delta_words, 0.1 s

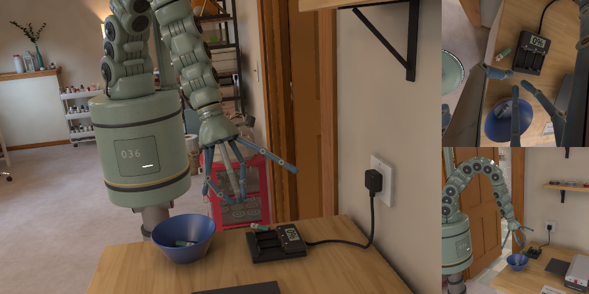R 2 384 793, 22 93 -29, -56 -12 -82, 21, tips 0 -17 192, 138 -45 166, 10 14 191, -10 14 192, -137 -45 166. Camera 488, -3 31 95, 99 11 0

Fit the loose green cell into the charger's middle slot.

R right 15 down 3 away 3 tipaway 4 tipleft 2 close 1t500500500i500500501m500500500r501500500l500500499
